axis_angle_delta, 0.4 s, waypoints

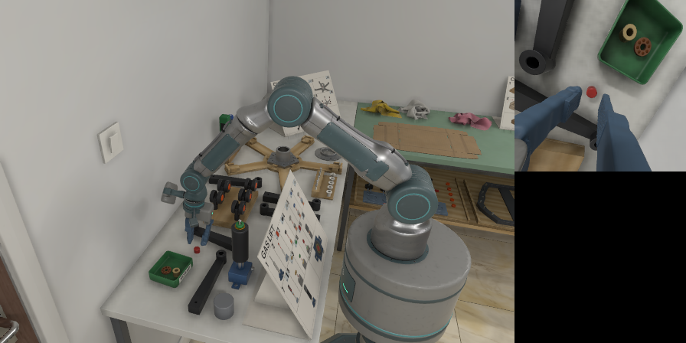R 658 -124 54, 12 -2 -99, 98 -16 12, 31. Base. Camera 446 853 908, 0 -86 -52, -100 -1 1

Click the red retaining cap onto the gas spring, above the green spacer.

position: -0.1 0.1 -4.1
base: 0.0 0.0 0.0
